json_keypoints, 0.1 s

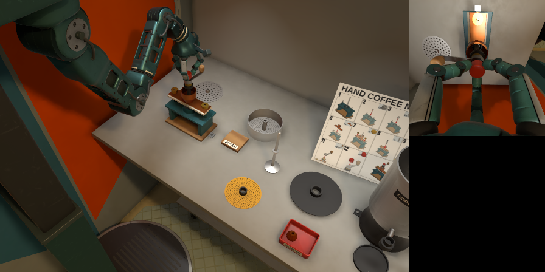R 509 92 1014, 0 -1 -100, -91 41 -1, 22, tips 0 -19 152, 17 10 152, -16 9 152. Base. Camera -157 -611 1774, 48 45 -75, 67 -74 -2
{"arm": {"points": [508.3, 92.8, 1134.0, 527.9, 83.3, 1014.1, 489.6, 100.3, 1013.8], "thumb": [0.0, -19.2, 151.8], "index": [17.3, 10.0, 152.0], "middle": [-16.0, 9.2, 152.4]}, "base": [0.0, 0.0, 0.000]}

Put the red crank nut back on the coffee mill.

{"arm": {"points": [508.2, 92.8, 1128.9, 521.3, 86.3, 1009.0, 496.3, 97.4, 1008.8], "thumb": [0.0, -9.2, 147.3], "index": [4.2, 2.5, 145.6], "middle": [-2.0, 0.8, 144.8]}, "base": [-0.2, 0.0, 0.000]}
